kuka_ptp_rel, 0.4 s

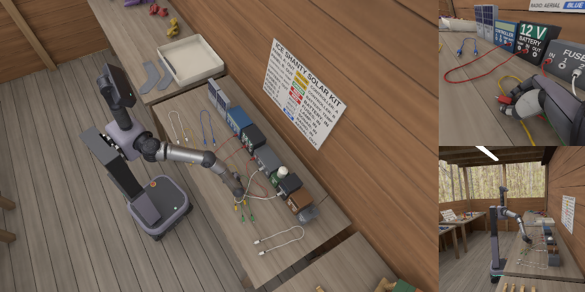R joints 86 49 -16 56 -106 78 83, 379 -421 814, -11 63 -77, 98 18 0, 8, tips 12 24 104, 13 53 106, 5 37 62, -8 34 55. Torso joints 833. Base. Camera -165 -856 2340, 37 36 -86, 71 -71 1

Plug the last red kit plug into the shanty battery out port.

GRIP(0.0)
SET_thumb({thumb_x 1.3, thumb_y 7.3, thumb_z -1.8})
SET_index({index_x 1.6, index_y -7.6, index_z -1.1})
